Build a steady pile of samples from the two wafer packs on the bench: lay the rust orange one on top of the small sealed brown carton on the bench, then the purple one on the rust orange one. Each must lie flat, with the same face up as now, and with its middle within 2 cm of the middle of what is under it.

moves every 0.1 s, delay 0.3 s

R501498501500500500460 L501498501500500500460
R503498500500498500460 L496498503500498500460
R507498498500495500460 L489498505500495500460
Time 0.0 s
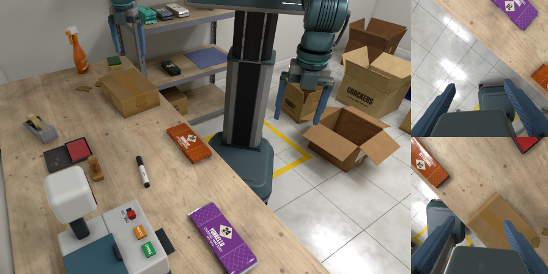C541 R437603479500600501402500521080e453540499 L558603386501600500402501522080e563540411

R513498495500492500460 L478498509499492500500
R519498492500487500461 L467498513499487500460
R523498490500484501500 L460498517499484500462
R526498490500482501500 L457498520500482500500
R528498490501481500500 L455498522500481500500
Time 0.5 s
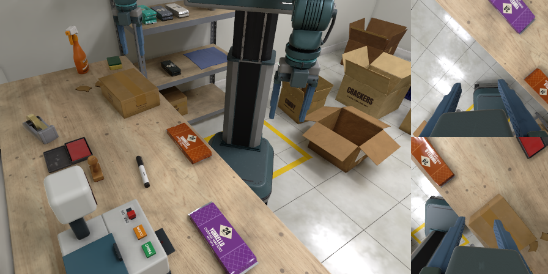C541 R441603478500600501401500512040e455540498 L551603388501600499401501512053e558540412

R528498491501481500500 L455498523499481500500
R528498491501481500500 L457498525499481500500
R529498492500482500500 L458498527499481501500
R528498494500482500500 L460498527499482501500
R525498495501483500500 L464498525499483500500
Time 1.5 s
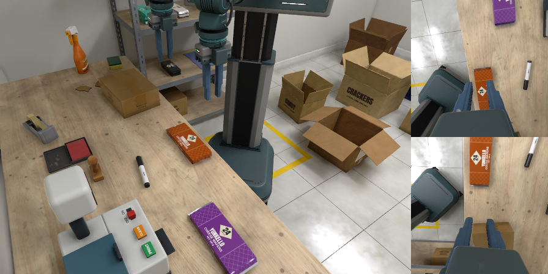C541 R469603468498600503414500449022e479540490 L507603411502600497414501449022e519540434

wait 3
R500499501
R500501501 L501501501
R501506501e500507500 L501506501e500507500
R501511501e500512500 L501511501e500512500
R501515501e500517500 L501515501e500517500
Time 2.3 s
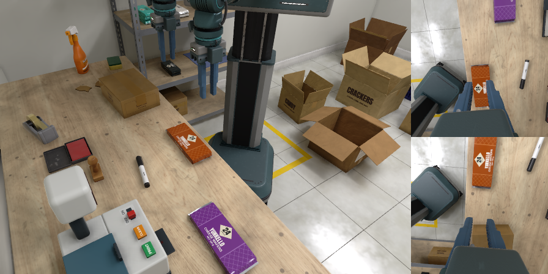C541 R470603468498600503415500447022e481540490 L505603413502600497416500446022e516540436

R501519501e500519500 L501519501e500519500
R501523501e500522500 L501523501e500522500
R501527501e500522500 L501527501e500522500
R500527501e500522500 L501527501e500522500
R500527501e500521500 L501527501e500521500
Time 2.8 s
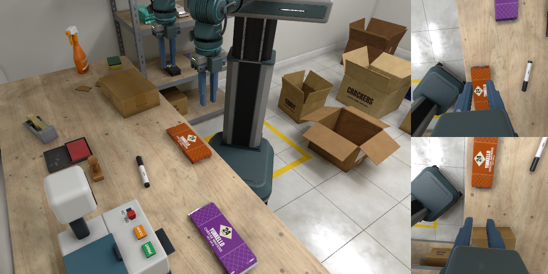C541 R470610468498600503415500447022e481547490 L505610413502600497416500446022e517547436

R501526501e500521500 L500526501e500521500
R501528501e500522500 L500527501e500522500
R501527501e500522500 L501527501e500522500
R501527501e500522500 L501527501e500522500
R501527501e500522500 L501527501e500522500
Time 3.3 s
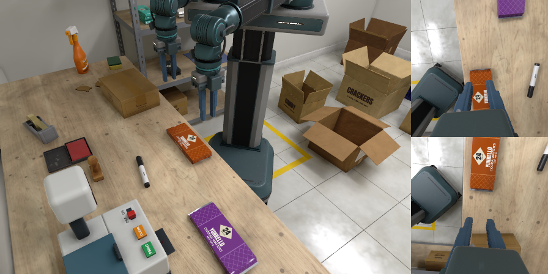C541 R470623468498600503415500447022e481560490 L505623413502600497416500446022e517560436

R501527500e500522500 L501527501e500522500
R500527500e500522500 L501526501e500522500
R500526501e500522500 L500526501e500522500
R501527501e500521501 L500527501e500521500
R501528501e500522500 L501527501e500522500
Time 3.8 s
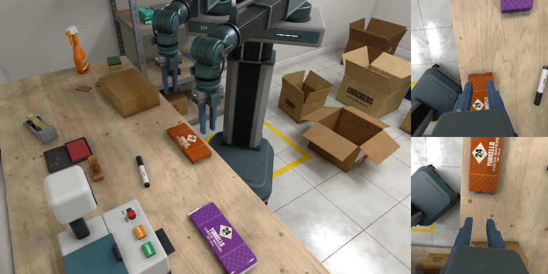C541 R470635468498600503415500447022e481572490 L505635413502600497416500446022e517572436

R501526501e500522500 L501526501e500522500
R500527501e500522500 L501527501e500522500
R500527501e500522500 L500527501e500522500
R501527501e500521500 L500527500e500521500
R501526501e500521500 L501526500e500521500
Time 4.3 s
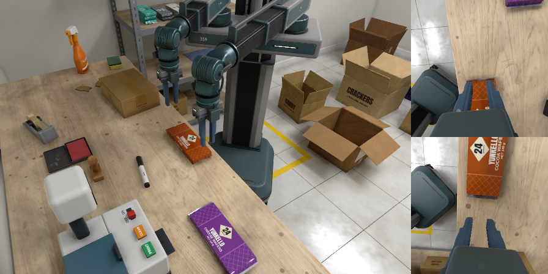C541 R470648468498600503415500447022e481585490 L505648413502600497416500446022e517585436

R501525501e500522500 L501524501e500522500
R501520501e500522500 L501520501e500522501
R501514501e500516500 L500514501e500516500
R500506501e500507500 L501506501e500507500
hold
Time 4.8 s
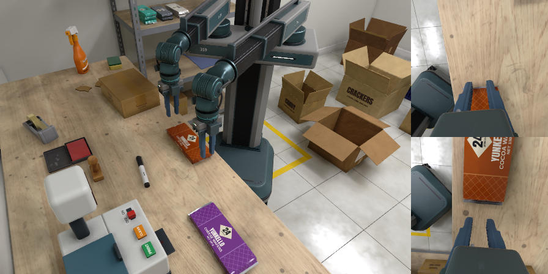C541 R470660468498600503415500447022e481597490 L505660413502600497416500446022e517597436

hold
R501498500
hold
hold
R501500501 L500500501
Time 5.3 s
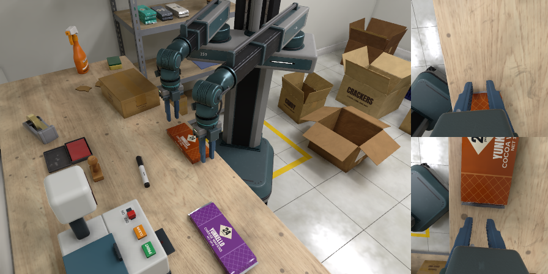C541 R470664468498600503415500447022e481602490 L505664413502600497416500446022e517602436

R501506501e500507500 L500505501e499507500
R500513501e500514500 L500513501e500514500
R500517501e500518500 L501517500e500518500
R500514501e500516500 L501514501e500516500
R501506501e500508500 L501506501e500508500
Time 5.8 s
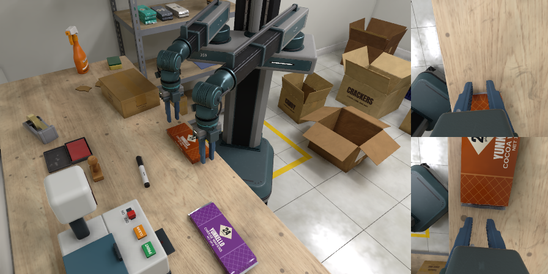C541 R470666468498600503415500447022e481603490 L505667413502600497416500446022e517603436

hold
hold
hold
hold
R502499498 L499499503
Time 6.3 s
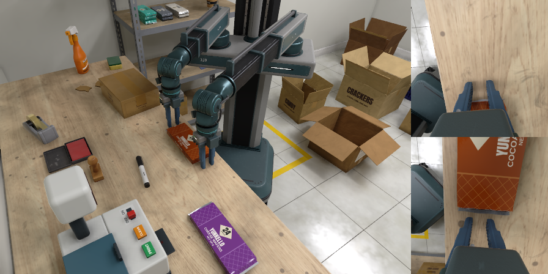C541 R470672468498600503415500447022e481609490 L505672413502600497416500446022e517609436

R504499495 L497498506
R507498491 L495498509
R509498488 L495498511
R508499489 L496498510500501500500
R508499489 L494499511
R508499489 L493499512
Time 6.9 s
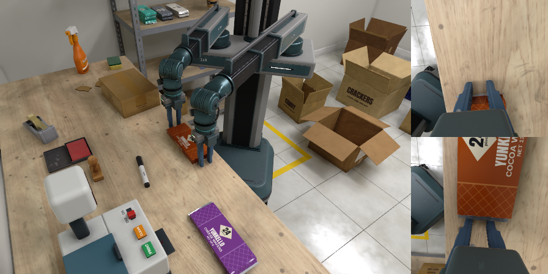C541 R472672465498600504415500447022e482609488 L504672415502600497416500446022e515609438

L492499513
hold
hold
R508499485496499498500 L490499517503500502500
R509499482494499498500 L488499521504500503500
L487499521
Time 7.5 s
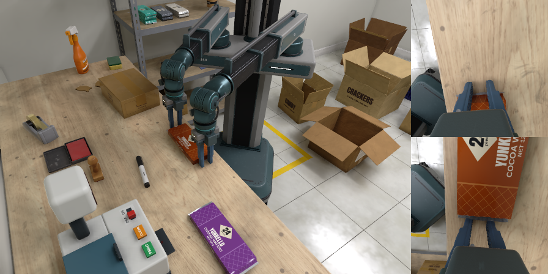C541 R473672465497600505415500447023e483609486 L504672414503600495416500446022e515609439

R501499501500500500500 L501498501500500500500
hold
hold
hold
L500498501
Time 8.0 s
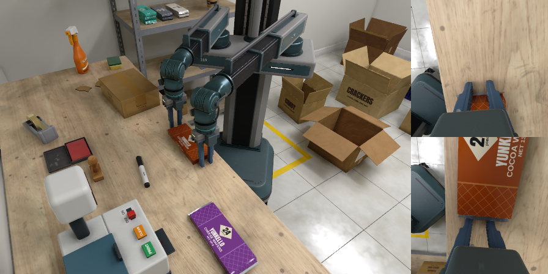C541 R472672466497600505416500446022e483609486 L504672414503600495416500446022e515609439

hold
R501498499499500500500 L499498502501500501500
R502499497498500499500 L499498504
R503499496 L498498506502500501500
R504499495498500499500 L497498507
L496498507
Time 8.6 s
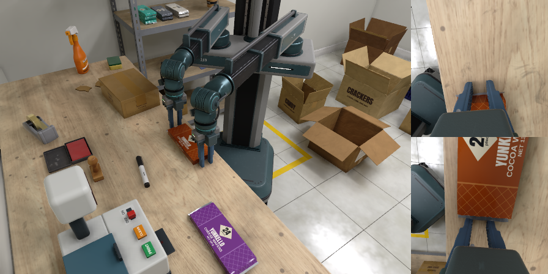C541 R472672465497600504416500446022e483609486 L504672414502600495416500446022e516609439

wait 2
R504497495 L496497507
R504491495e501493497 L496491507e498493502
R504483495e501485497 L496483508e498485502
R504476495e501480497 L497476508e498480502
R504471495e501478497 L496471508e498478502
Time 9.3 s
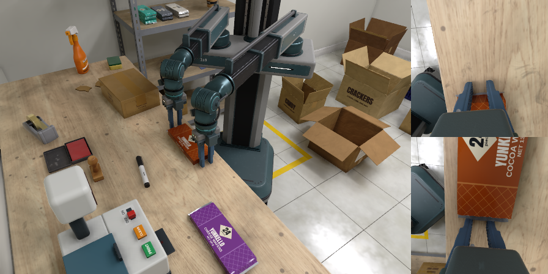C541 R472671465498600504416500446022e483609486 L504671414502600496416500446022e516609438

R504470495e501478497 L496470507e498478502
R504471495e501478497 L496471507e498478502
R504470495e501478497 L496470507e498478502
R504471495e501478497 L496470508e498478502
R504470495e501478497 L496470508e498478502
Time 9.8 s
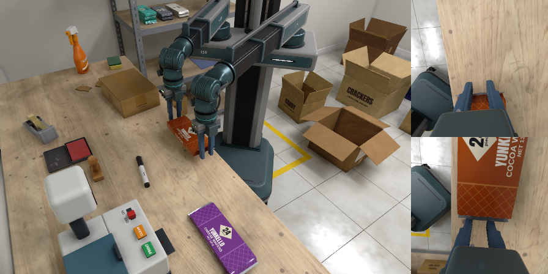C541 R472661465498600504416500446022e483598486 L504661414502600496416500446022e516598438

R504473495e501478498 L496473508e498478502
R504480495e501481498 L496480507e498481501
R504489495e501491498 L496489507e498491501
hold
hold
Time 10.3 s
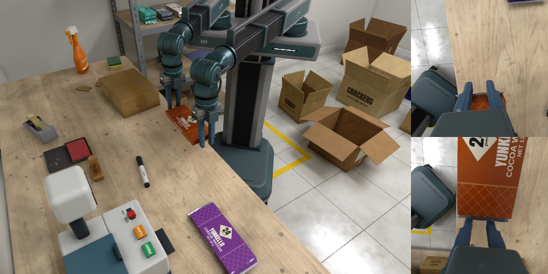C541 R472648465498600504416500446022e483585486 L504648414502600496416500446022e516585438

hold
hold
R497498499 L490498511
R489498503 L482498516502500501500
R478498509 L472498523
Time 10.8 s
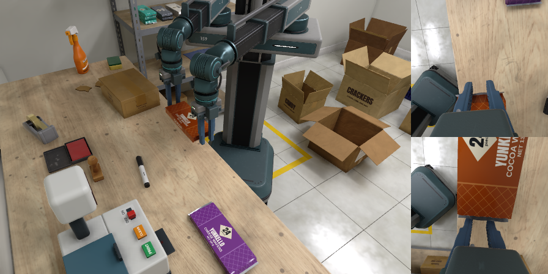C541 R472646465498600504416500446022e483583486 L504646414502600496416500446022e516583438

R469498515498499500500 L464498529501499501500
R464498520 L459498534501499501500
R462498522498499499500 L457498537502499501500
R461498524499499499500 L456498539
R463498526499499500500 L457498541502499501500
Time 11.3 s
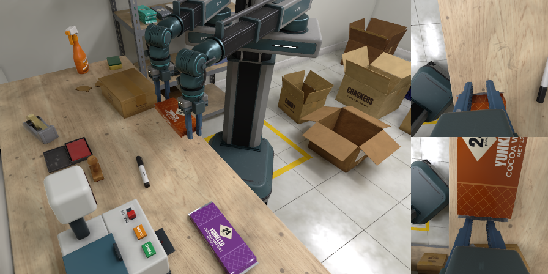C541 R460646472497600503416500445022e475583491 L493646422502600496417499445022e508583443

R464498528 L459498543
R466498529498499500500 L460498544
R467498530 L461498545501499501500
R468498531499499500500 L463498547
R470498533499499500500 L464498548502500501500
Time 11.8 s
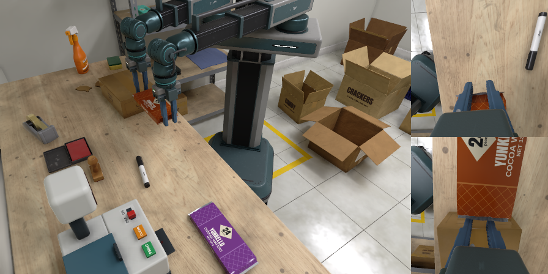C541 R438646488498600503418500443023e457583504 L472646439502600496418500443022e489583457

R472498534 L465498549502500501500
R473498535498499500500 L467498550502499501500
R475498536 L469498552
R477498537499499500500 L470498552502500502500
R478498537 L472498552502500502500
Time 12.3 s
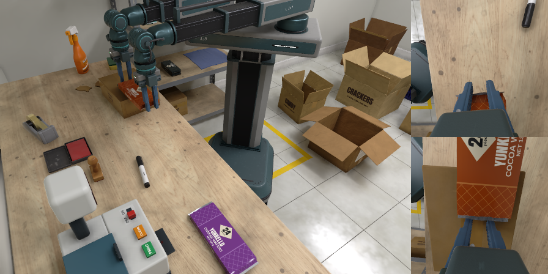C541 R419646508498600503419500441023e442583520 L454646459503600496420500440022e473583475

R481498536499500499500 L474498551502500501500
R485498532499500499500 L478498547502500501500
R491498524 L483498538
R497498515499500500500 L488498529
R501498505 L492498518
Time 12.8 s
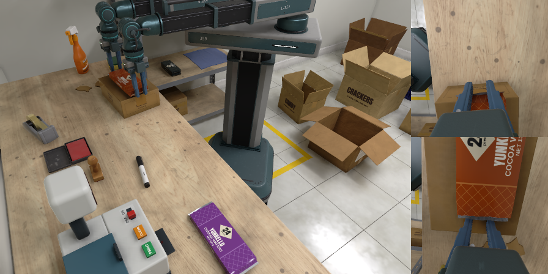C541 R404646530498600503421500439023e430583538 L441646482503600496421500438022e462583495

hold
hold
L496498508
hold
L496499508
R506499495
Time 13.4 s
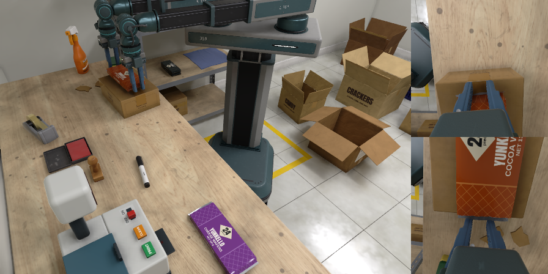C541 R401646537497600503421500438023e427583545 L437646490503600496422500438022e458583503

R506500495 L496500508
R506501495 L496501508
R505502495 L496502508
R505502495 L496502508
R506502495 L496503508
R506503495 L496503508
R506503495 L496503508
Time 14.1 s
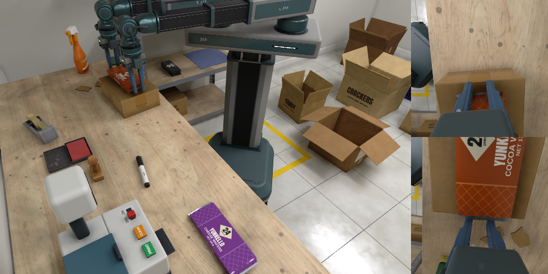C541 R401647537497600503421500438023e427584545 L437647490503600496422500438022e458584503

R506503495 L496503508
R506503495 L496503508
R505503494 L496503508
R505503494 L496503508
R501498501500500500500e500500500 L501498500500500500500e499500500
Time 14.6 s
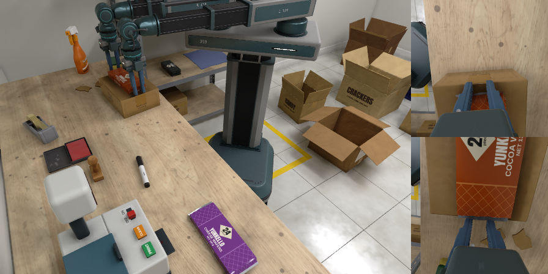C541 R401650537497600504421500438023e427587545 L437650490503600496422500438022e458587503

hold
hold
hold
hold
R498498505 L505498495
